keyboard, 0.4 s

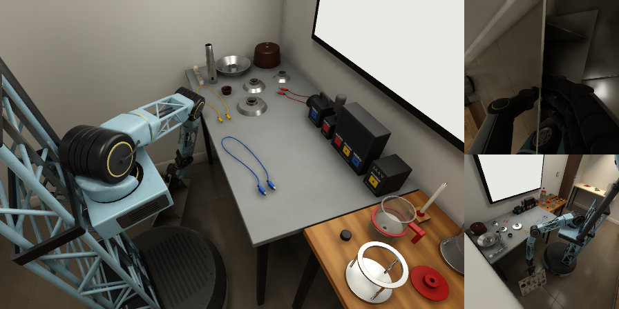R -479 1314 1051, -51 86 4, 86 51 -7, 0, tips 0 -13 176, 30 7 177, 0 7 178, -30 7 178. Base. Camera 1562, -4 72 69, 100 6 0

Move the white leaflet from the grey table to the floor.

> f1 z20 thumb 0 -43 20 index 0 58 14 middle 0 41 12 ring 0 58 14
